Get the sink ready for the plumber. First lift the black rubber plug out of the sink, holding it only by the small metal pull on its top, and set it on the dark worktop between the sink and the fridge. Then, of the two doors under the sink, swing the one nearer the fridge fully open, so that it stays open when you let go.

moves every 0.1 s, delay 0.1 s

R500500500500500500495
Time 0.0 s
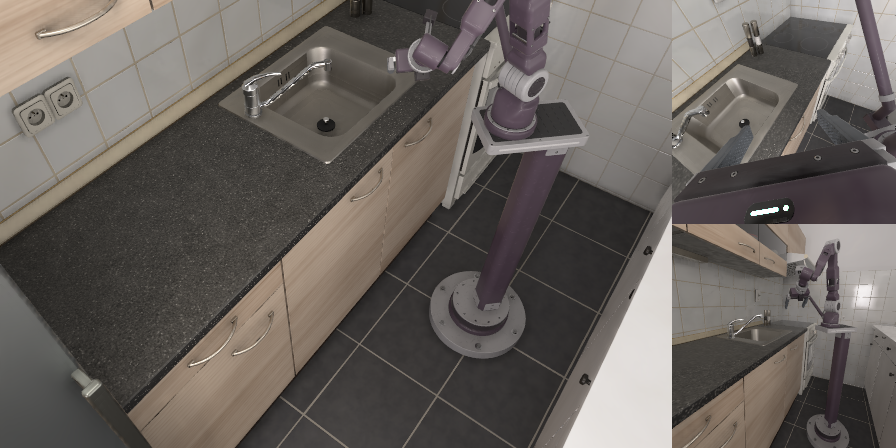C550 R544705544504566575599490503110e585620513

R497504504499498500500
R491511510498494500486
R484518518497490500500
R479524526496487499491
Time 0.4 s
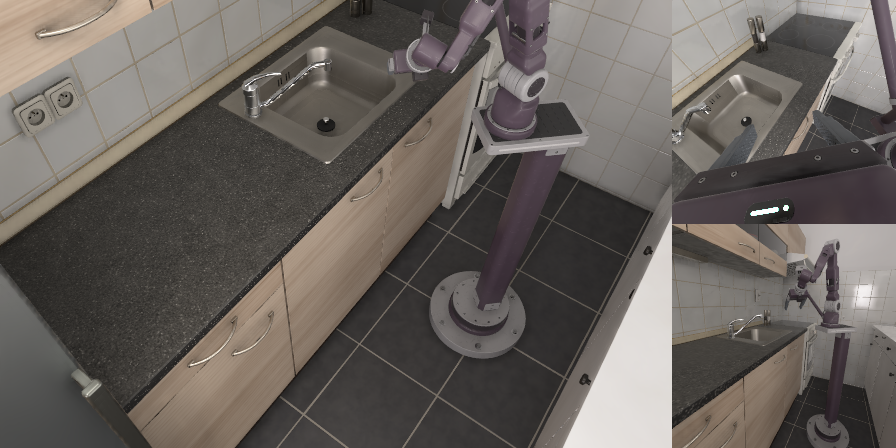C550 R541709547500568574599490509096e584620514

R476529529495484499500
R475530529495483500500
R482523521495487500500e491502504
R493510509497493500500e499501493
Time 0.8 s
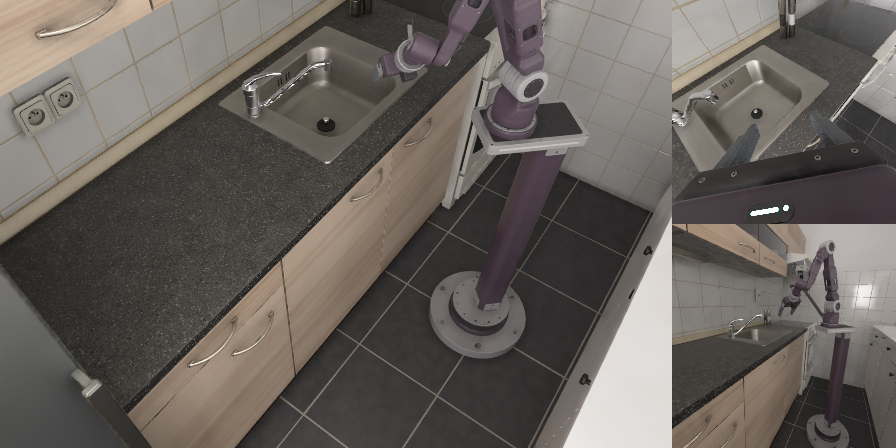C550 R531721559486572568595489531087e579621516

Re504501485
Re504502481
R500500500e503503479
Re502505477
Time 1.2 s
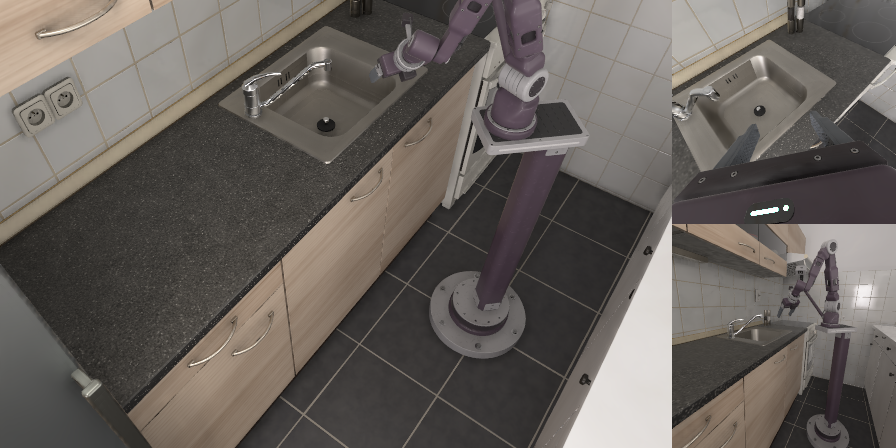C550 R530722560483573566593490534087e579622511

Re501507474
Re501509471
Re500511469
Re499513468
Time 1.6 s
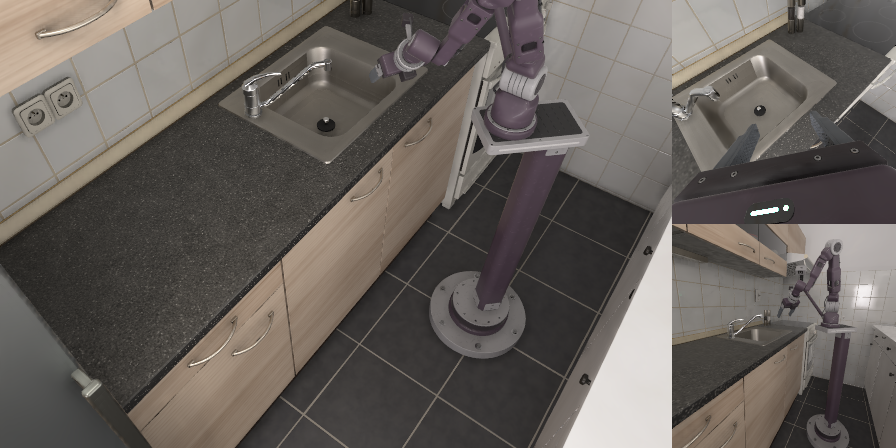C550 R530722560483574566593490535087e579625500

Re498515469
Re498515472
Re497515476
Re497514480
